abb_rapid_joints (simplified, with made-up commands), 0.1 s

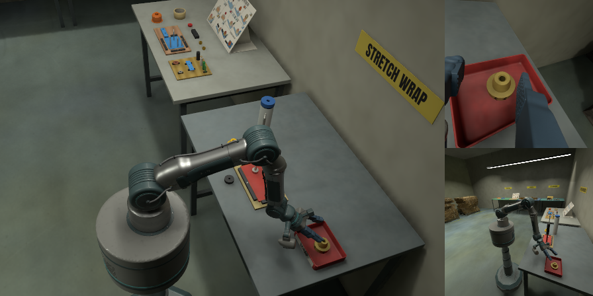R joints 28 62 106 -150 45 -6, 593 -390 105, 49 -65 -58, -80 -60 -1, 77. Torso joints 478. Base. Camera -344 -797 1551, 46 52 -72, 79 -61 6
MoveAbsJ [27.5,62.5,105.9,-150.2,44.5,-6.3], v10, fine, tool0;
g_MoveTo 76.6;
Set_torso [478.5];
Set_base [0.0,0.0,0.0];

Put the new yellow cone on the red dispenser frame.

MoveAbsJ [24.3,60.6,114.6,-152.5,50.4,-2.0], v400, fine, tool0;
g_MoveTo 85.6;
Set_base [0.1,0.0,0.0];
